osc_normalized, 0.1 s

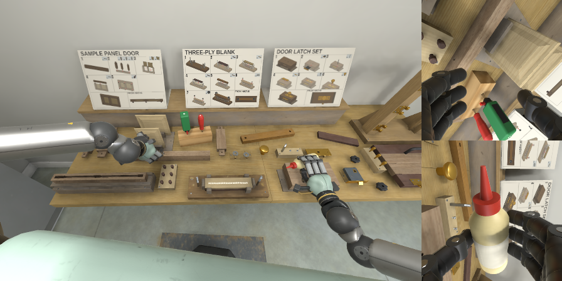R 515 -324 1029, 96 16 -23, 22 10 97, 37, tips 0 -29 145, 23 25 146, 0 26 146, -23 25 146. L 523 319 1030, 62 11 -77, 57 61 55, 62, tips 0 41 145, 23 -38 147, 0 -39 147, -23 -39 147. Base. Head 7 52. Camera 127 10 1621, 61 7 -79, 12 -99 0

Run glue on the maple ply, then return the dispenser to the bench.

[0.000, -0.004, -0.001, 0.000, 0.000, 0.000, 0.64, 0.000, 0.000, 0.000, 0.000, 0.000, 0.000, 0.000, 0.000, 0.000, 0.000, 0.000, 0.000, 0.000, -0.002, 0.001, 0.000, 0.000, 0.000, 0.02, 0.000, 0.000, 0.000, 0.000, 0.000, 0.000, 0.000, 0.000, 0.000, 0.000, 0.000, 0.000, 0.072, -0.162, 0.061, 0.000, 0.000]
